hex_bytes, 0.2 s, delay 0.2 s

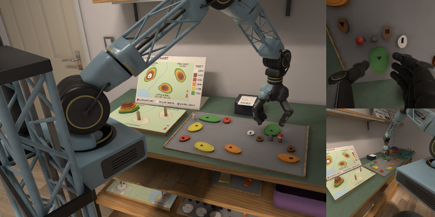R 431 588 1067, 0 100 0, -78 0 63, 61, tips 0 -43 176, 30 40 178, 0 41 178, -30 41 178. Base. Camera 661, -4 42 91, 100 9 0

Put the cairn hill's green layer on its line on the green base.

7FE7FA882800800800A468008328018007EF8008007ED8008007ED800800800800
